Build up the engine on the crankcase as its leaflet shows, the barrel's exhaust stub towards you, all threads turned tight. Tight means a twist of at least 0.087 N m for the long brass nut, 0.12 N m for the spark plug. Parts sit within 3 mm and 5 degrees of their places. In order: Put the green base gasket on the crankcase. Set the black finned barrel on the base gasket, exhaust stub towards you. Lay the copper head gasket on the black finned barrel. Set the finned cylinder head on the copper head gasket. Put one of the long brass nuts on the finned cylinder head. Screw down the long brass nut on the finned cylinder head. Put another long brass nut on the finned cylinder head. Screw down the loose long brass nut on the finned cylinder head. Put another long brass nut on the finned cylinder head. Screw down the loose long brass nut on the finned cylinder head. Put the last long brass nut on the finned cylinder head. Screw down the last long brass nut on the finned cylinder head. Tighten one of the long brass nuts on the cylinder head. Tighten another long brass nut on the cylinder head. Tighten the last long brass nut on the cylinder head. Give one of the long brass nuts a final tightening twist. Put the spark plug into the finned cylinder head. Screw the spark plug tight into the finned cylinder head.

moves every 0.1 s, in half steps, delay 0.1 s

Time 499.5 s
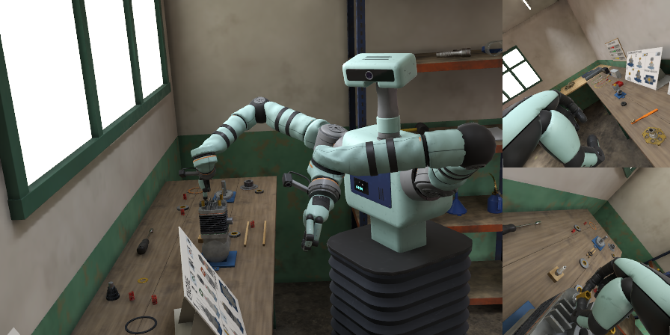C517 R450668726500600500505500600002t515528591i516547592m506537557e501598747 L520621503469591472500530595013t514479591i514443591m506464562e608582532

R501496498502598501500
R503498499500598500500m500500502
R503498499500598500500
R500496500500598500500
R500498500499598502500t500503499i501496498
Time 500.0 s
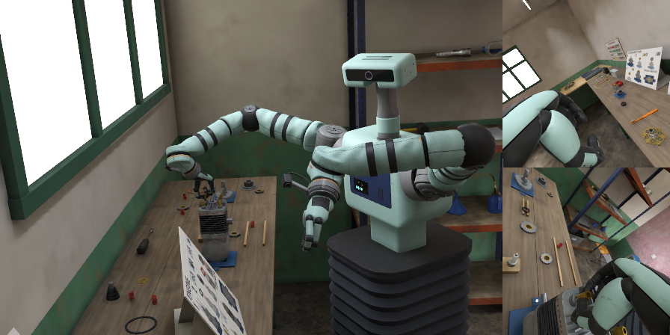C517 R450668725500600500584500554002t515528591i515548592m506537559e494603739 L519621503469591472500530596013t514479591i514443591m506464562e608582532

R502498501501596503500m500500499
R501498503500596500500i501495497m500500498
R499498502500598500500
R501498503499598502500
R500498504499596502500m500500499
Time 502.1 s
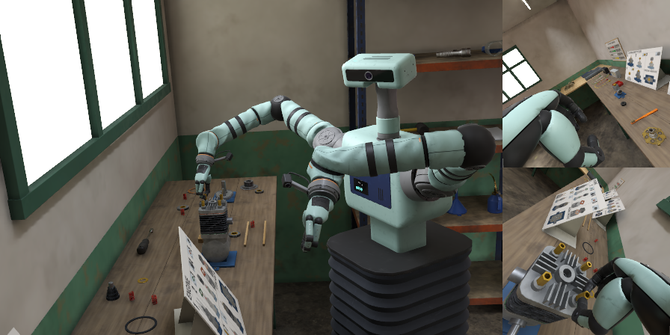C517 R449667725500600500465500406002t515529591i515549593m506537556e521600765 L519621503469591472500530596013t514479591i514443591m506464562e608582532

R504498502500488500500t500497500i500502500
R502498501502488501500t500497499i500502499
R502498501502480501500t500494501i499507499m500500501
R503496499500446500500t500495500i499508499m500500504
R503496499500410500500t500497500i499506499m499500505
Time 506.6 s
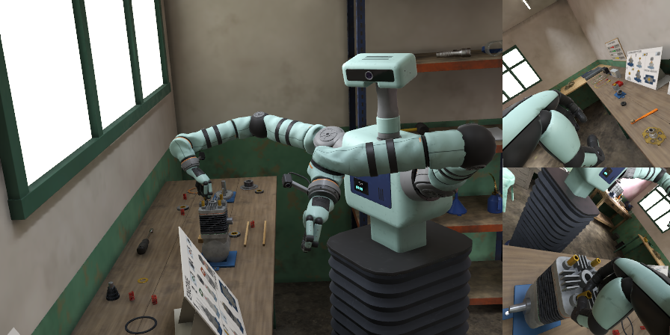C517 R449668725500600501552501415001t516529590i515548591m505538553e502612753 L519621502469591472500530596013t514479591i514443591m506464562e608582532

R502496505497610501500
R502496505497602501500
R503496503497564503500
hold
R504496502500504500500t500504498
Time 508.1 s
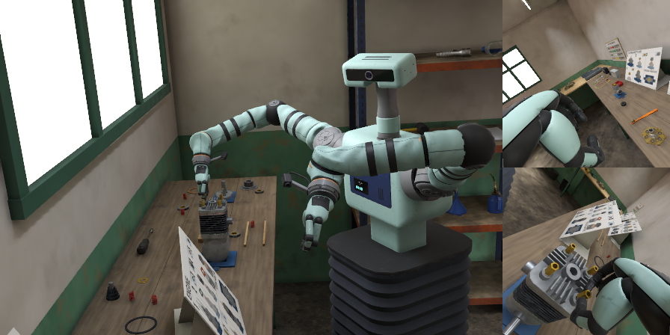C517 R449667726500600500494500400006t516527590i515552592m505538552e517604764 L519621503469591472500530595013t514479591i514443591m506464562e608582532

R501498498500400500500i499505500m500499507
R500498496503396499500i500502500m500499506
R504498495503396499500m500500505
R506496496501396498500i500499500
R506494496503398499500m500500502
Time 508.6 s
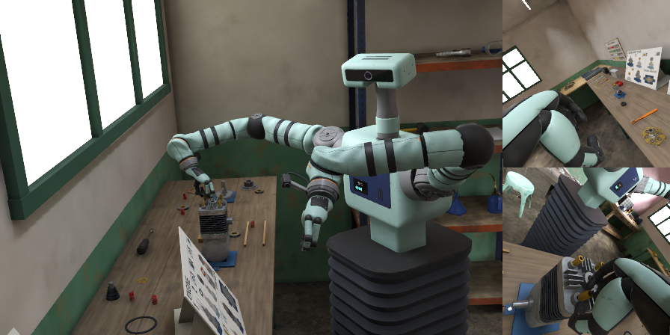C517 R449668725500600499578500438012t515522591i514558592m505536560e501612751 L519621503469591472500530595013t514479591i514443591m506464562e608582532

R504494495502398501500
R505496498503396499500m500500501
R504496500503396499500
R504496502502396501500
R504496502502396501500
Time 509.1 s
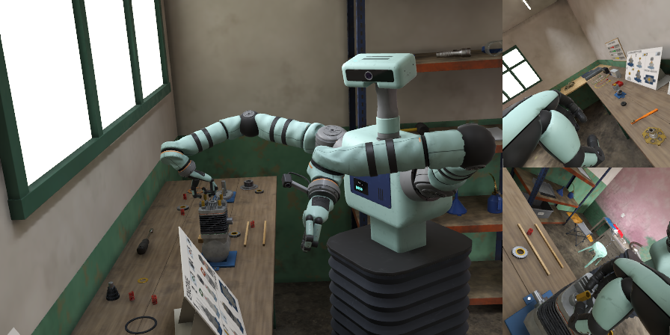C517 R449667725500600499595500531012t515522591i514557592m505536562e494607740 L519621503469591472500530596013t514479591i514443591m506464562e608582532

R504496500503396499500
R504496500501398498500
R504496502500398500500
R503498503500398500500t500503500i500497500
R504498502500398500500t500505500i501495500
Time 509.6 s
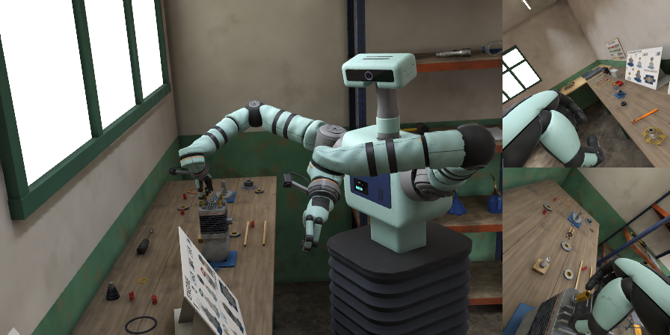C517 R450667725500600500525500597012t515522591i514557592m505536562e498600744 L519621503469591472500530596013t514479591i514443591m506464562e608582532

R502496501500398500500
R501496503500400500500i501495500
R501498503498408499500i500495500
R504498502497444501500i500496500
R504498502499482502500t500502500
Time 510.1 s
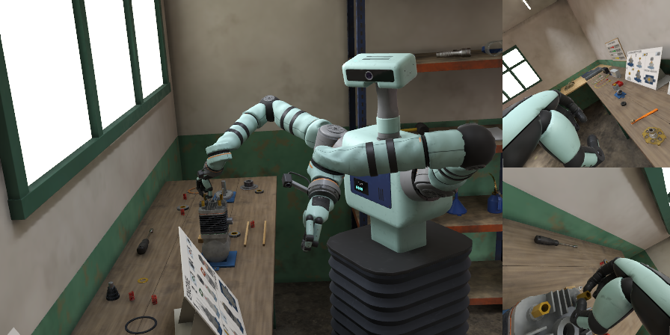C517 R450667725500600501438500578004t515527591i515550592m505536562e511598758 L519621503469591472500530596013t514479591i514443591m506464562e608582532

R500500500i500500499
R501500498500508500500t500499499i500498499
R503498499498548499500t500503498i501495498m500500499
R504498500498588499500t501507496i502491496m500500497e444496448
R503498497500606500500t501510495i502489494
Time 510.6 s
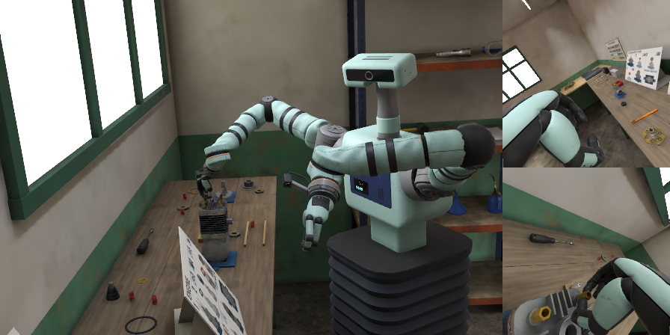C517 R450668726500600499456501590002t515528590i515549591m505536562e510599757 L519621503469591472500530596013t514479591i514443591m506464562e608582532

R503496497502610501500m500500497
R502496496502610501500t501510495i502489494m500500497
R502496496502610501500
R501498498502610501500t501509496m500500497
R501498498500610500500t501508496i502490494
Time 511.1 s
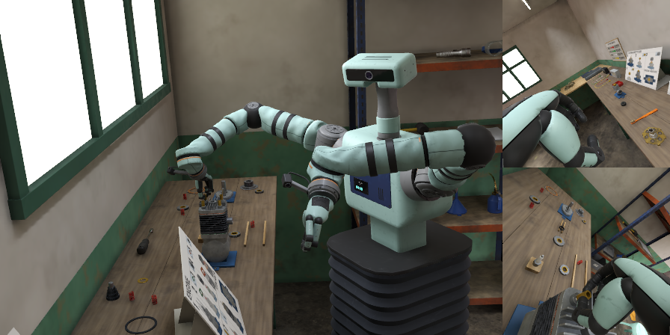C517 R450668725500600500555500583000t515530590i515548592m505537557e497600743 L519621503469591472500530596013t514479591i514443591m506464562e608582532

R500498500499610502500t501507497i502491495m500500497
R500498500499610502500t501506497i502492496
R500498500500610500500t500505497m500500498
R499498502500608500500t500505498i501493496m500501498
R501498503500608500500t500504498
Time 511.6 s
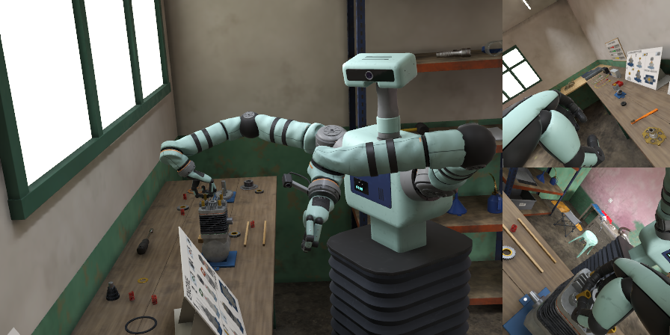C517 R449668725500600500600500494000t515529590i517548592m505537554e493608740 L519621502469591472500530596013t514479591i514443591m506464562e608582532

R500498504500610500500
R500498504499610502500i500494497
R502498505499610502500
R502498505499610502500t501505498i501493496
R502498505499610502500t501506498
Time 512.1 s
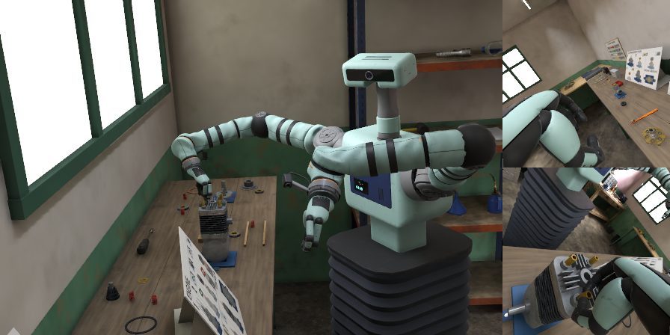C517 R449668725500600501545501411001t515529590i515548592m505538553e504612755 L519621502469591472500530596013t514479591i514443591m506464562e608582532

R502496505497612501500
R502496505497604503500i501492496
R503496503497564503500
R503496503497522501500
Rt500504498
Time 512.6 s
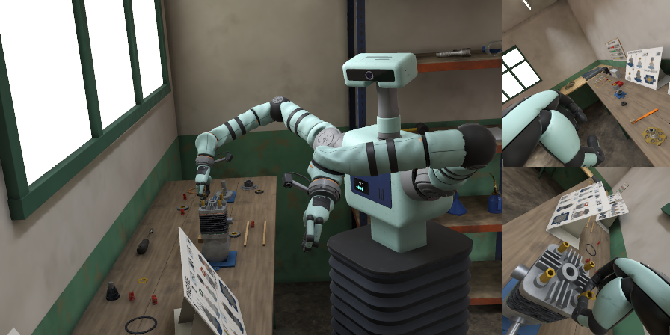C517 R449668725500600500467500406001t515530590i515549592m505538553e520601765 L520621503469591472500530596013t514479591i514443591m506464562e608582532

Ri502492496
Rt500502499i501495497
R503496503500496500500t500501500i500498499
R504494502500492500500t500499500i499501500
R502494501498490499500i500501500
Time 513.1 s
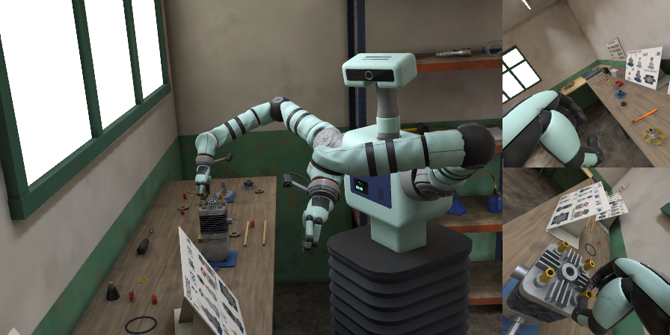C517 R449668725500600500469500405001t515530590i515549592m505538553e521601765 L519621503469591472500530596013t514479591i514443591m506464562e608582532

R502494501498488499500t500498500i500502500
R502494501500488500500t500497500i500502500
R502496501502482501500t499494501i499506499m500500502
R503498499500448500500t499494500i499507498m500499505
R503498499500414500500i499506499m500498506e440542468
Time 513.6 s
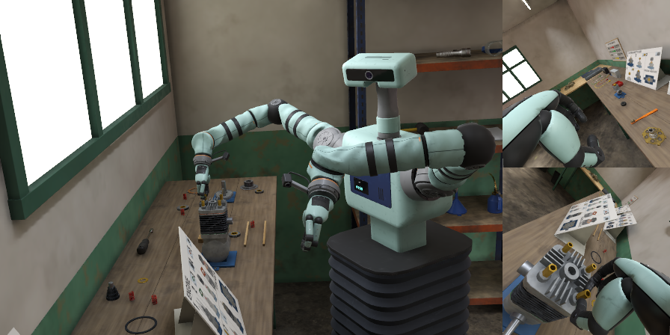C517 R449667726500600500487500401008t515525590i515554592m505537553e518603765 L519621503469591472500530596013t514479591i514443591m506464562e608582532

R501498498500398500500i500502500m500499506
R502496496501394498500t500499500m500500505
R504496495503396499500
R504496495503396499500
R506496496503394499500m500500501
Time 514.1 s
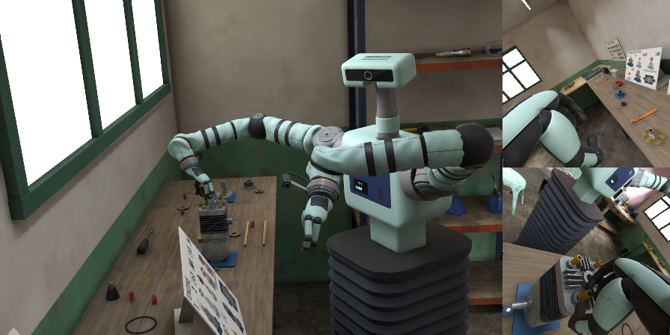C517 R449668726499600499574500433012t514522590i514557592m505536561e502613753 L519621503469591472500530595013t514479591i514443591m506464562e608582532

R506494496503394499500m500500501
R505494498503394499500
R504496500503394499500
R504496500503394499500
R504496500502394501500
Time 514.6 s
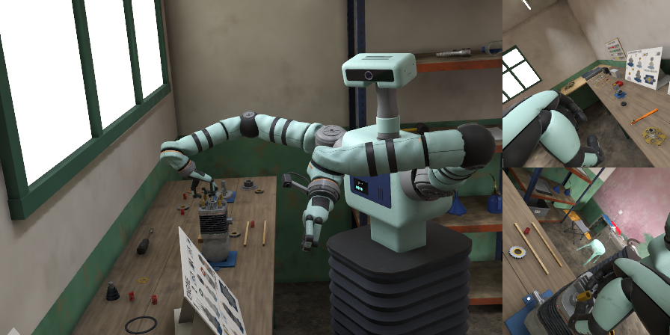C517 R449668725500600500596500528012t514522590i514557592m505536562e494608740 L519621503469591472500530596013t514479591i514443591m506464562e608582532

R504496502500394500500
R504496502501394498500
R504496502500396500500
R504496502500396500500t500502501i500497500
R504498502500396500500t500505500i500495500
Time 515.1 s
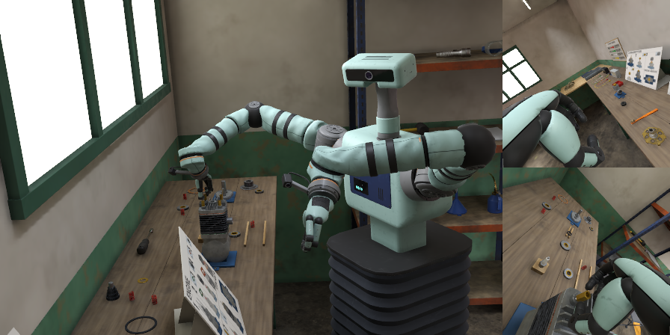C517 R450667725500600500526500597012t514522590i514557592m505536562e498600744 L519621503469591472500530596013t514479591i514443591m506464562e608582532

R502498501500396500500
R501496503500398500500i501495500
R501496503500404500500i501495500
R504498502497442501500t500501500
R504500502497482501500t500501501
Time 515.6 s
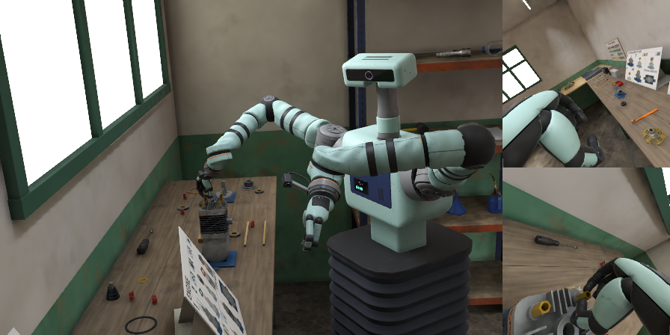C517 R450667726500600501437499578004t514527590i515550592m505536562e512599758 L519621503469591472500530596013t514479591i514443591m506464562e608582532

Rt500502500i500500499
R501498498500510500500t500503500
R503498499500548500500t500501499i500497499
R503498499499588502500t501504497i501492497m500500498e444496448
R503498499500606500500t501508495i502489495m500500497
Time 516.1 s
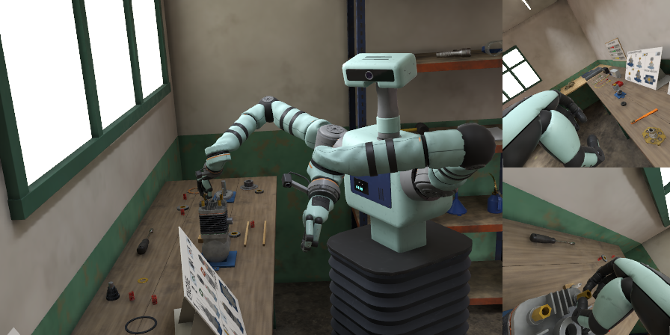C517 R450668726500600500455500589002t514529590i515549591m505536562e510599757 L519621503469591472500530596013t514479591i514443591m506464562e608582532

R501496498500610500500t501509495i502489494
R502496496502610501500t501510495i502489494m500500497
R502496496502610501500m500500497
R501496498500610500500t502509496i502490495
R500498500500610500500t501508497i501491495m500500497
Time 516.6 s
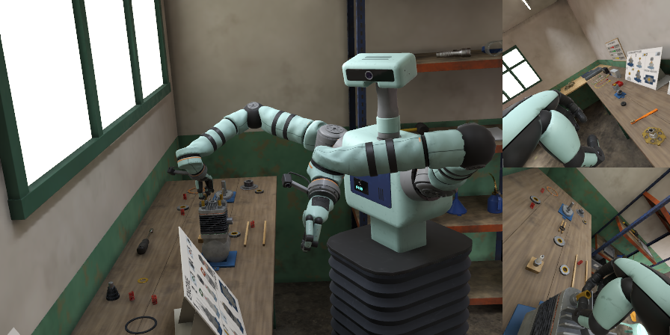C517 R450668725500600500555500584000t514529590i516548592m505536558e497601743 L519621503469591472500530596013t514479591i514443591m506464562e608582532

R500498500500610500500t501506497
R500498500500608500500t501505498i500493496m500500497
R499498502502608501500t501504498i501494497
R499498502501610503500t501503498i501495497
R499498502499610502500m500501499
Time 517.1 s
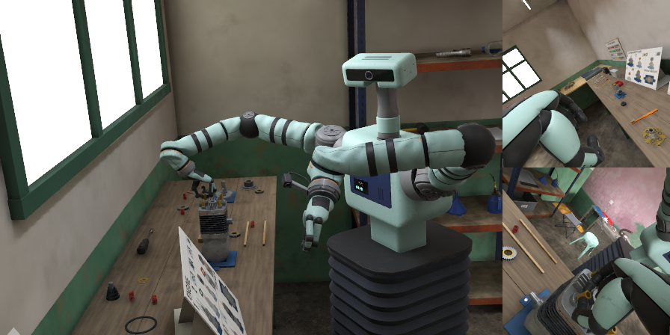C517 R449668725500600501600500495000t515529590i515548592m506536554e493608740 L519621503469591472500530596013t514479591i514443591m506464562e608582532

R500498504499610502500t500503499m500501499
R500498504499610502500
R502498505497610501500t500505498i501493496
R502496505497610501500
R502496505497610501500t501506498
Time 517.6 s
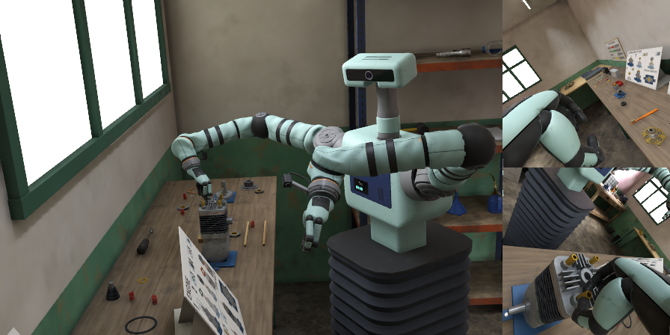C517 R449668725500600501546501411001t514529590i515548592m505537553e504612755 L519621502469591472500530596013t514479591i514443591m506464562e608582532

R502496505497610501500i502492496
R504494506497604501500
R505494504497566501500
hold
R504496502499504502500t501503498i500492495
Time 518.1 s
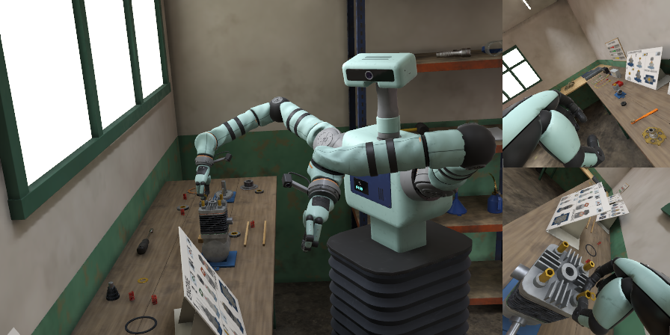C517 R449668725501600500468500405000t514530590i517548592m505537553e520601765 L519621503469591472500530596013t514479591i514443591m506464562e608582532

Rt501502499i500493496
Ri500494496
Rt500501500i501496498
R503496503500496500500i501499499
R503496503500490500500t500499500i500501500
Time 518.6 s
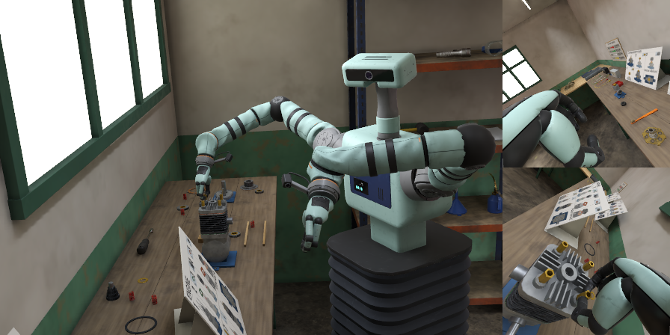C517 R449668725500600500467500405001t515529590i515548592m505537553e521601765 L519621503469591472500530596013t514479591i514443591m506464562e608582532

R504494502500488500500i500501500
R504494502500488500500t500498500i500501500
R504496502500490500500t500497500i500502500
R503496499500482500500t499494501i499506499m500500501
R503496499500448500500t499495500i499507498m500499505
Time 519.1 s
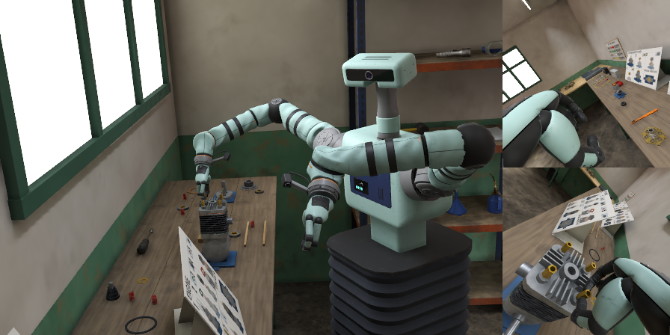C517 R449668726500600500478500402005t515527590i515552593m505537553e519602765 L519621503469591472500530596013t514479591i514443591m506464562e608582532

R503496499500412500500t499496500m500498506e440544468
R501498498501396498500i500502500m500499506
R500498496501394498500t500499500m500500505
R502498494501394498500
R506496496503392499500
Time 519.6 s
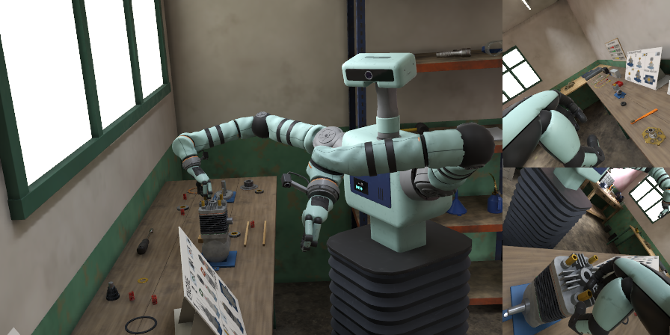C517 R449668726500600499561499420012t514522591i515558592m505536561e505612756 L519621503469591472500530595013t514479591i514443591m506464562e608582532

R506494496502392501500
R506494496502394501500m500500501
R505496498503392499500
R504496500503392499500
R504496500503392499500
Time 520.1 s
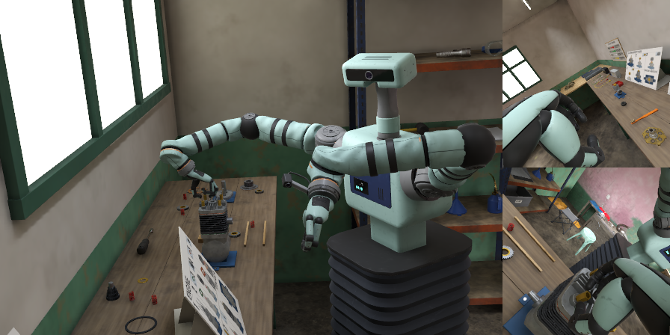C517 R449668725500600499599500511012t514522591i515557592m505536562e494610741 L519621503469591472500530596013t514479591i514443591m506464562e608582532

R504496500503392499500
R504496502502394501500
R504496502500394500500
R504496502500394500500
R504498502500396500500t500503500i500497500
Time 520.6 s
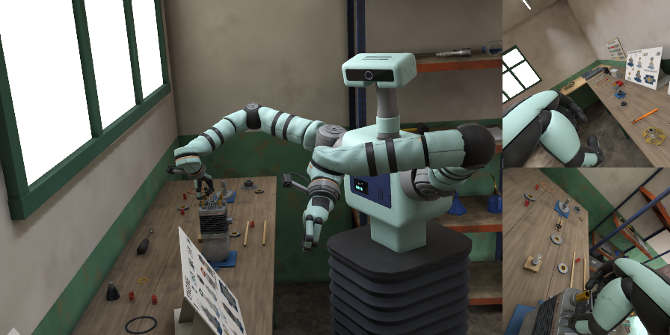C517 R450668725500600500541500591012t514522591i515557592m505536562e497601743 L519621503469591472500530596013t514479591i514443591m506464562e608582532

R504498502500396500500t500505500i500495500
R501496503500396500500i500495500
R501496503500396500500i500495500
R504498502500404500500i500495500
R504498502498440499500
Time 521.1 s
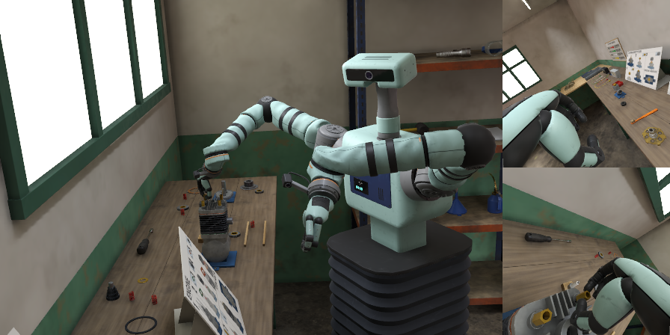C517 R450668725500600501444499583005t514527591i515552592m505536562e509599756 L519621503469591472500530596013t514479591i514443591m506464562e608582532

Rt500502500i500499500
R500500500
R501500498499508502500t500503500
R503498499499546502500t501500499i501497499
R504496502500588500500t501503498i501493497m500500498
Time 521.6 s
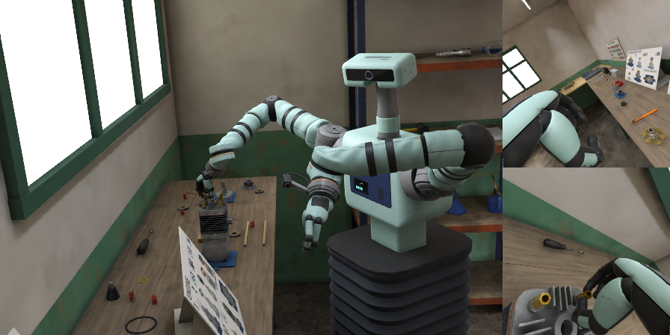C517 R450668726500600500436500577002t514529591i515550592m505536562e514599760 L519621503469591472500530596013t514479591i514443591m506464562e608582532

R503498499500606500500t501507495i502489494m500500497e435500438
R502498496502610501500t501510495i502489494
R502496496502610501500t501510495i502489494m500500497
R502496496500610500500m500500497
R501496498500610500500i501490495
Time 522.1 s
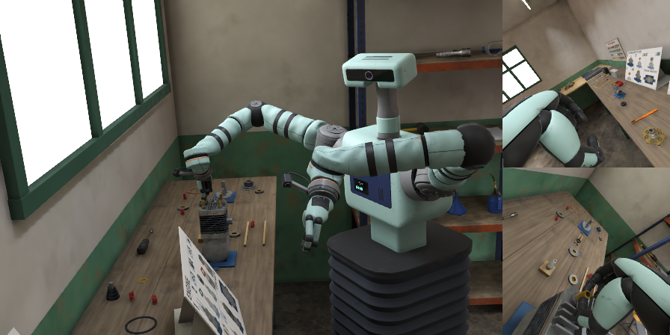C517 R450668725500600500531500595000t514529590i517548592m506536559e500600746 L519621503469591472500530596013t514479591i514443591m506464562e608582532

R500498500500610500500t502508496i499491495m500500497
R500498500500610500500t502507496i498492495
R500496500502608501500t501505497i501494496m500500497
R499498502502608501500t501504498i501494497
R499498502499610502500i501495497
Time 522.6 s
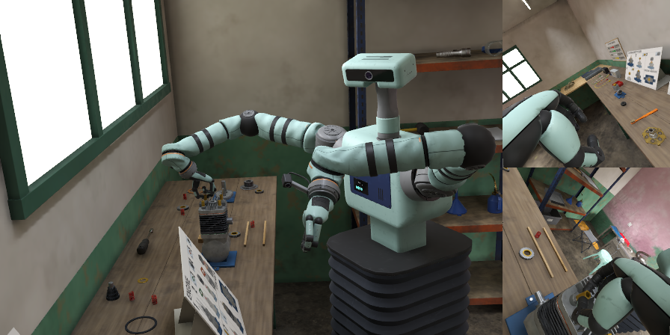C517 R450668725500600500598500521000t515530590i515548592m506536555e493606739 L519621503469591472500530596013t514479591i514443591m506464562e608582532

R501498503499610502500t501503499m500501499
R500498504500610500500m500501499
R502498505499610502500
R502498505499610502500t500505498i501494497m500501499
R502496505497610501500i501493497
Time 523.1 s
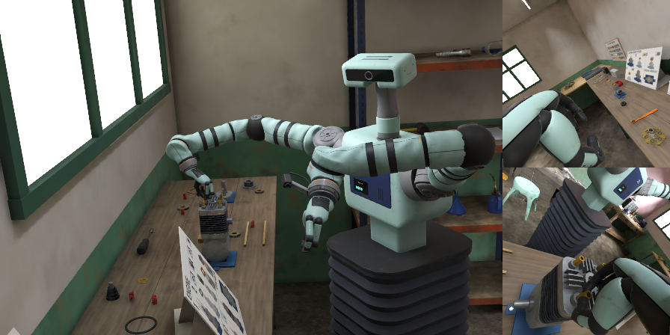C517 R449668725500600501567501426001t515529590i515548592m506537553e500613750 L519621502469591472500530596013t514479591i514443591m506464562e608582532

R502496505497610503500
R502496505499610502500t501505498
R504494506497604501500
R505494504497564503500
R504496502497522501500t501503499
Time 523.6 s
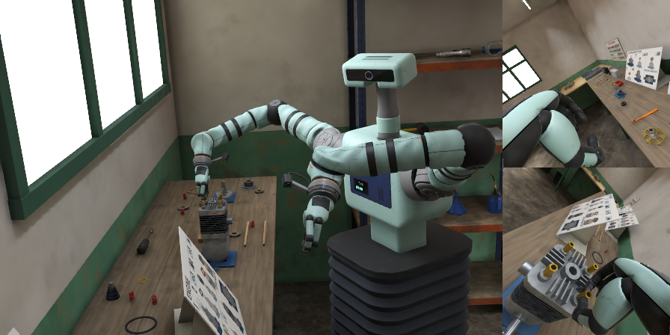C517 R449668725500600501477501403001t515530590i515549593m506538553e518604764 L519621503469591472500530596013t514479591i514443591m506464562e608582532

Rt500502499i501494496
Rt500501499
Ri501496498
R505494504500496500500t500501500i500499500
R505494504500490500500t501500500i500501500
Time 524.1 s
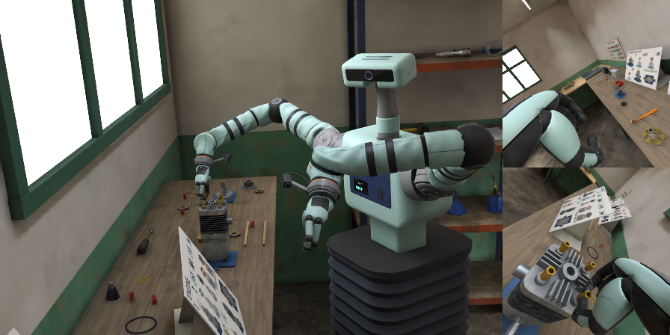C517 R449668725500600500473500404002t515529590i515549592m506538553e520602765 L519621503469591472500530596013t514479591i514443591m506464562e608582532

R504494502500488500500t500499500i500501500
R502494501499488502500t500497500i500501499
R502496501499490502500t500497500i500502499
R503496499500482500500t499494501i499506499m500500501
R503496499502448501500i499507499m500499505
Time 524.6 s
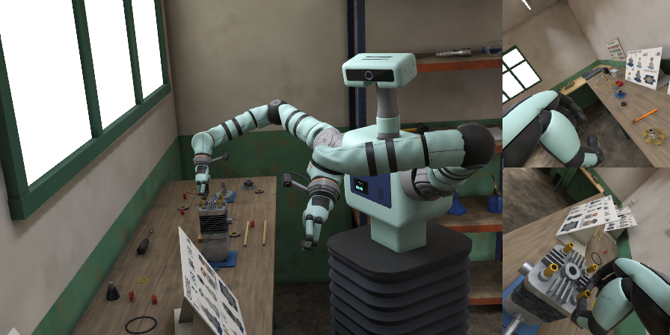C517 R449668726500600499484499401006t515527590i515552593m506538553e518603765 L519621503469591472500530595013t514479591i514443591m506464562e608582532

R503498499502412501500
R502500496501396498500t500498500i500502500m500500505e424548448
R502498496501394498500i500499500m500500505
R502496494503394499500
R504496495503394499500m500499504
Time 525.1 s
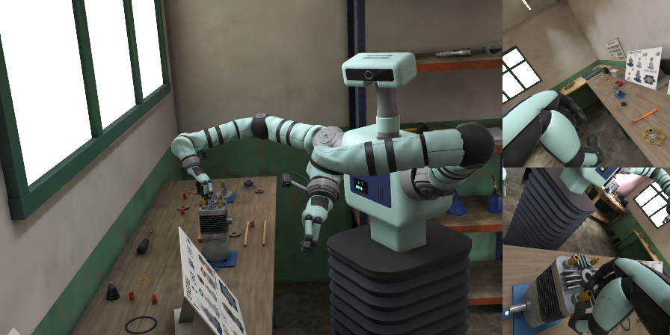C517 R449668726499600499565500424012t514523591i514557592m506537560e504613755 L519621503469591472500530595013t514479591i514443591m506464562e608582532

R506494496503392499500
R506494496503392499500
R505494498503394499500
R504496500503394499500
R504498500503392499500
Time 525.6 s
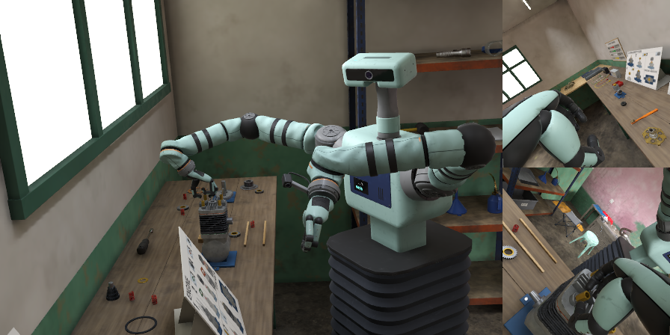C517 R449668725500600500599500515012t514522591i514557592m506536563e494609741 L519621503469591472500530596013t514479591i514443591m506464562e608582532

R506496501501392498500
R506496502500394500500
R504496502500394500500
R504496502500394500500
R504496502500396500500t500502500i500497500
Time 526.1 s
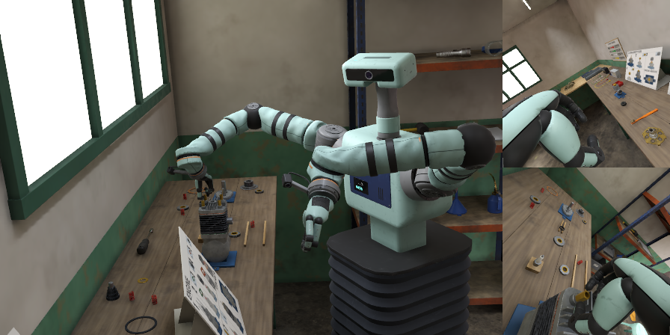C517 R450667725500600500536500593012t514522591i514557592m506536563e497601743 L519621503469591472500530596013t514479591i514443591m506464562e608582532

R501498503500398500500t500505500i501495500
R501498503500396500500i501495500
R502496501500396500500i501495500
R502496501500404500500i500495500
R503498503497442501500t500501500
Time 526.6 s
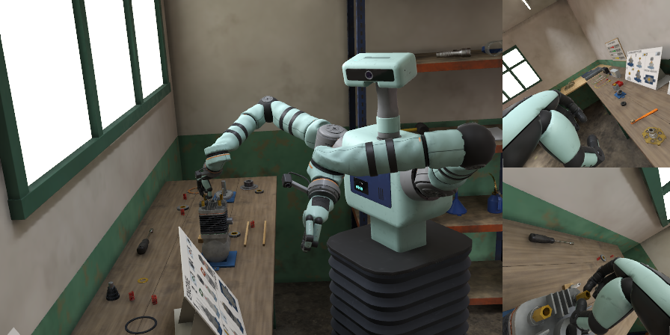C517 R450668725500600501440499580004t515527591i515551592m506536563e510599757 L519621503469591472500530596013t514479591i514443591m506464562e608582532

R503498503497480501500t500502500i500500499
R502500501t500502500
R501500498500510500500t500499499i500498499
R503498499500548500500t500502498i501494498m500500499
R503498499499588502500t501507496i502490496m500500497
